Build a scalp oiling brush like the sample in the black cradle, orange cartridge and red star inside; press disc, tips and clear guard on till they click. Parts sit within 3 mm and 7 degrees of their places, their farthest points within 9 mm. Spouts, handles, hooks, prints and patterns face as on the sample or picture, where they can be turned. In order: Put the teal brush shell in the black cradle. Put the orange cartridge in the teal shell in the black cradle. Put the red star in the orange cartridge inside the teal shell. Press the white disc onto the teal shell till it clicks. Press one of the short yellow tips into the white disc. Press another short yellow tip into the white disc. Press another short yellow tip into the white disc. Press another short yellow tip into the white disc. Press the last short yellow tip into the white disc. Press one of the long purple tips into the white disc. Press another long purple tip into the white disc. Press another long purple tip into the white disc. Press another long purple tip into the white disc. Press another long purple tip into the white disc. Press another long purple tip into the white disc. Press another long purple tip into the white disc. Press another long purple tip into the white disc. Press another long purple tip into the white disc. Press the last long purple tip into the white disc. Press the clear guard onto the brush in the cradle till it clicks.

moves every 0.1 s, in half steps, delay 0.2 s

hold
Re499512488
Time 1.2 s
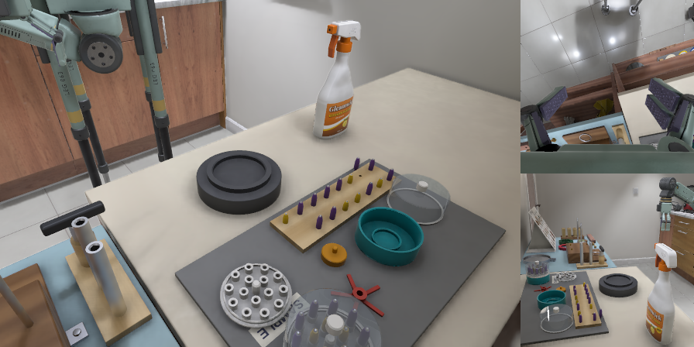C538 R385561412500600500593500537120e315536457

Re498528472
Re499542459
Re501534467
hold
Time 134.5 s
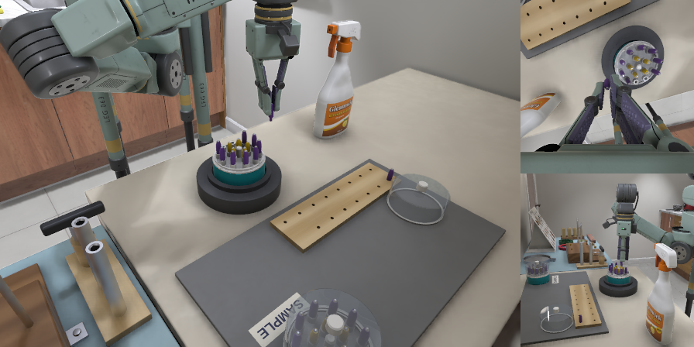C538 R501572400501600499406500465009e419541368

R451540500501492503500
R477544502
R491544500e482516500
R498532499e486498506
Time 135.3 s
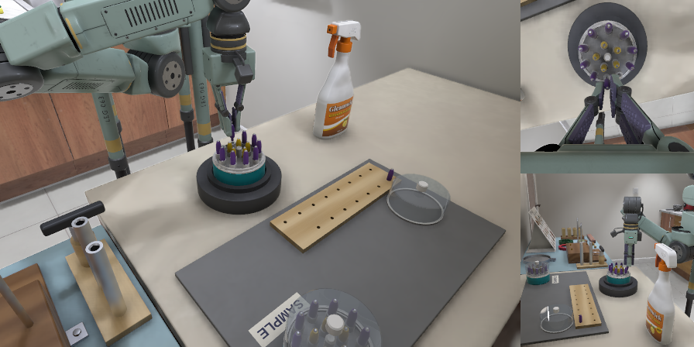C538 R486584400500600500409500459009e404545371

R500502500
R500504500
R501510498
R501514498
R500512500
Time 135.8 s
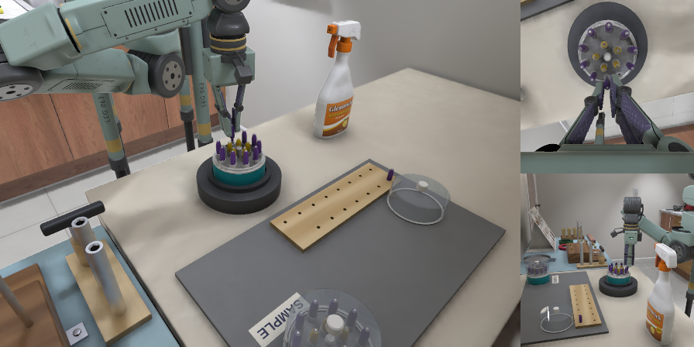C538 R486584400500600500409500459009e404546371

R499510502
R500516500
R500518500
R500516500
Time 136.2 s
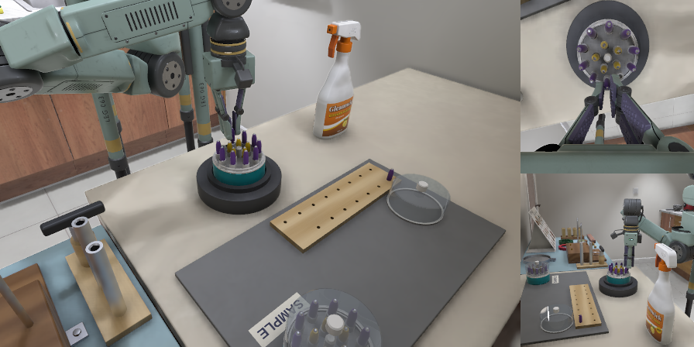C538 R486586400500600500409500459009e404547371

hold
hold
R500504500
R500500500502500501510
R500500500502500501505
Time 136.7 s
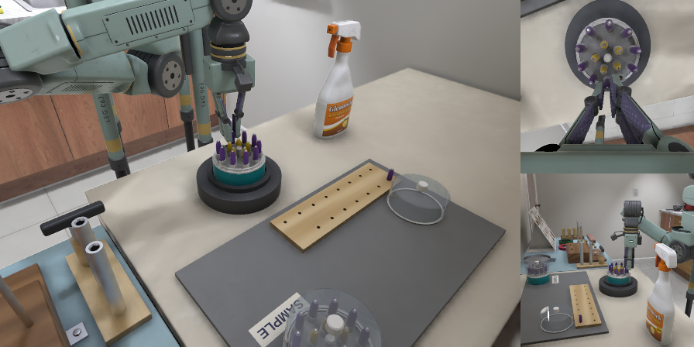C538 R487588400500600499409500459009e404547370

hold
hold
R500496500
R500476500
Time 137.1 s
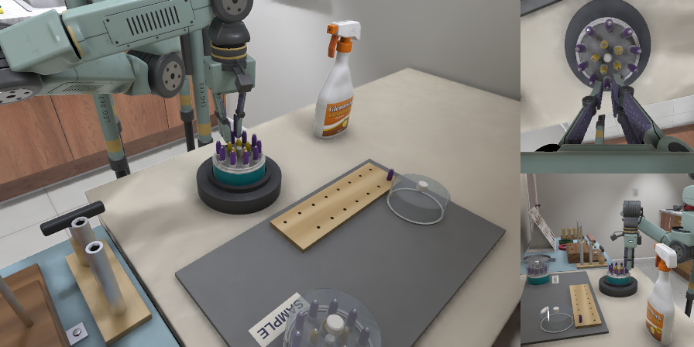C538 R487588400500600500409500459014e404547370

R501456498
R510452498498502499500
R524460497500504500506
R555476494500508500500
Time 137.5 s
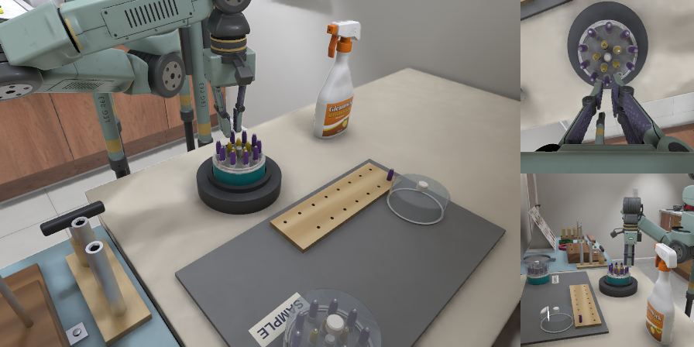C538 R487580400500600500409500460014e405543371

R584488493500510500500e580466489
R603502492500510500500e594470487
R613512490500512500500e602476489
R614522488498512499500e607502483
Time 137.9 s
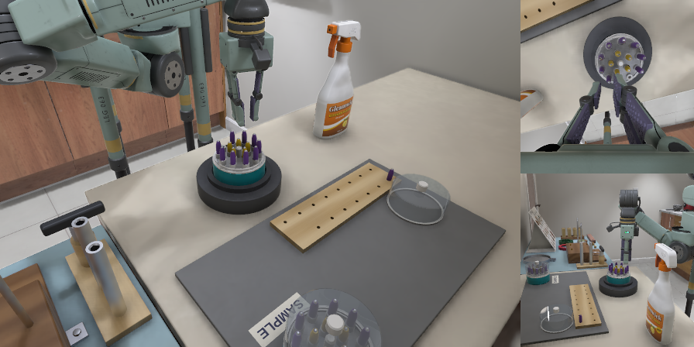C538 R503577398500600500406500465020e420536370

R616530487499512497500e614526479
R614536488499512497500e607526487
R614536488499512497500e604516499
R613534490499512497500
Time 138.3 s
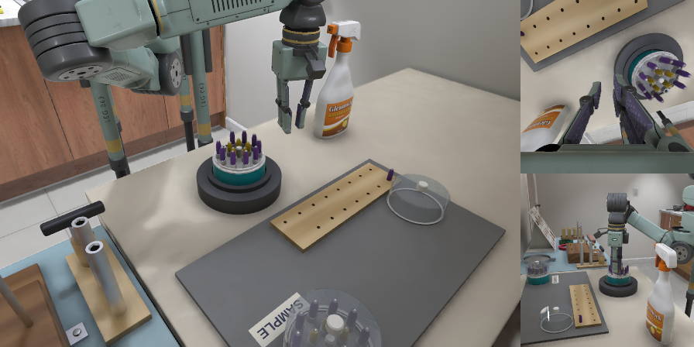C538 R526583396499600500404499474020e443538367

R613534490499512497500
R615536489499512497500
R614536488499512497500
R611538489499512497500
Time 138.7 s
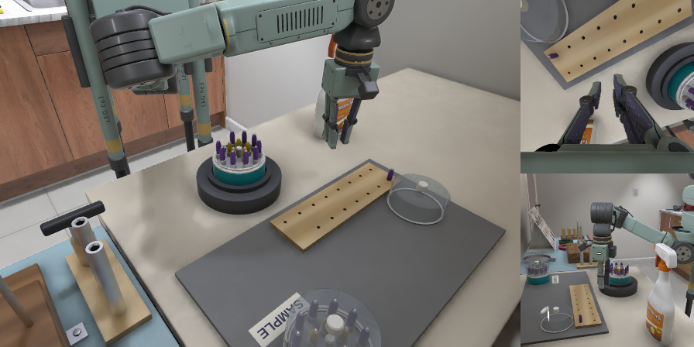C538 R546589395499600501402499481020e464541370

R602540489498512499500
R571536493498508499500
R540530496499506497500
R515518497499504497500
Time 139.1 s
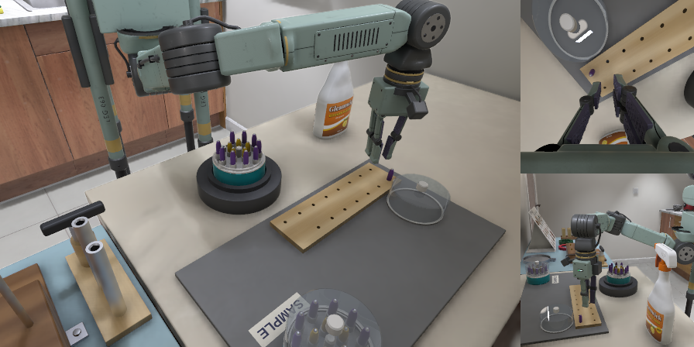C538 R568596393499600501401499489020e482546377

hold
R502502501
hold
hold
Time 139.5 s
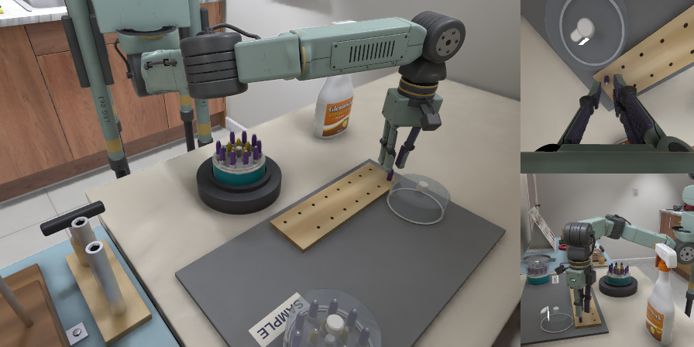C538 R571599393500600500400500491020e483547377

hold
R500512500
R500522500
R500526500
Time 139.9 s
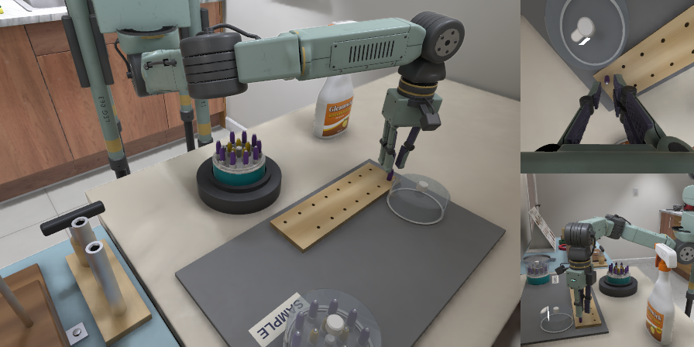C538 R572600393500600500400500491020e483547377

R500520500
R500512500
hold
hold
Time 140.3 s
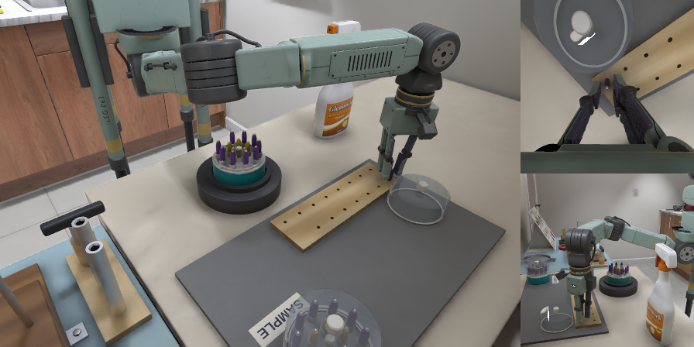C538 R572604393500600500400500491020e483549376

R500500500500500500480
hold
hold
hold
hold
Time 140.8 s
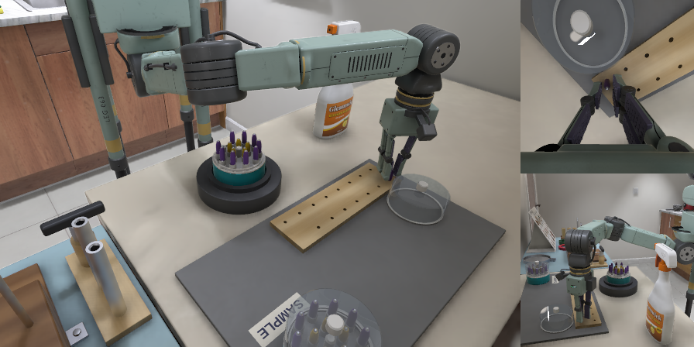C538 R572604393500600500400500491011e483549376

hold
hold
hold
R500492500
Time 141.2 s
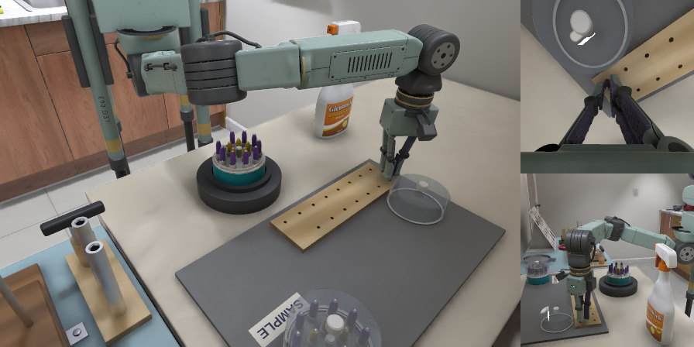C538 R572604393500600500400500491009e483549376

R500476500
R493460501
R484452501500504500500
R462446501500508500500
